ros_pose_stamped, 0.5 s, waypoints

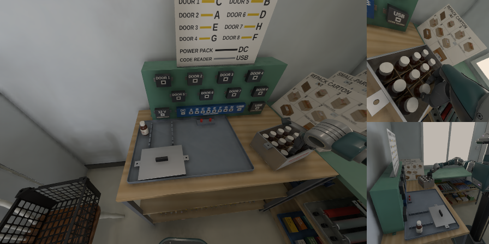R 473 -489 105, -1 -2 -100, 70 -71 1, 12, tips 16 28 124, 16 64 126, 6 45 63, -10 43 56, -22 42 51. Base. Camera 134 -3 579, 73 3 -69, 4 -100 0
pose: {position: {x: 0.4734, y: -0.4889, z: 0.1055}, orientation: {x: 0.925, y: 0.379, z: -0.008, w: 0.007}}
gripper: {position: 0.0120}
thumb: {thumb_x: 0.0160, thumb_y: 0.0277, thumb_z: 0.1243}
index: {index_x: 0.0158, index_y: 0.0642, index_z: 0.1256}
middle: {middle_x: 0.0063, middle_y: 0.0452, middle_z: 0.0626}
ring: {ring_x: -0.0104, ring_y: 0.0426, ring_z: 0.0556}
little: {little_x: -0.0219, little_y: 0.0416, little_z: 0.0509}
base: {forward: 0.0000, left: 0.0000, turn_left: 0.000}

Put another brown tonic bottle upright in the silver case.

pose: {position: {x: 0.4733, y: -0.4891, z: 0.1057}, orientation: {x: 0.925, y: 0.379, z: -0.009, w: 0.007}}
gripper: {position: 0.0195}
thumb: {thumb_x: 0.0159, thumb_y: 0.0223, thumb_z: 0.1244}
index: {index_x: 0.0154, index_y: 0.0697, index_z: 0.1259}
middle: {middle_x: 0.0063, middle_y: 0.0452, middle_z: 0.0625}
ring: {ring_x: -0.0102, ring_y: 0.0425, ring_z: 0.0557}
little: {little_x: -0.0213, little_y: 0.0412, little_z: 0.0512}
base: {forward: 0.0001, left: 0.0001, turn_left: 0.000}
